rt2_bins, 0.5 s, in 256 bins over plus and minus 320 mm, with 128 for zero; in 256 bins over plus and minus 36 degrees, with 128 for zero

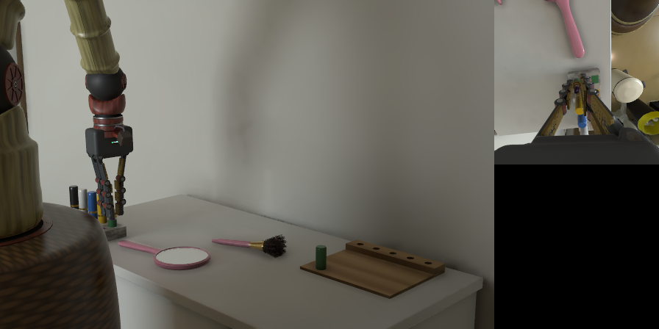R 483 401 71, 1 0 -100, -99 10 -1, 15. Base. Camera -308 -874 477, 67 71 -21, 73 -69 -1

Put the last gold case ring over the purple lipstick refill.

0 128 128 126 128 128 128 238 128 128 128
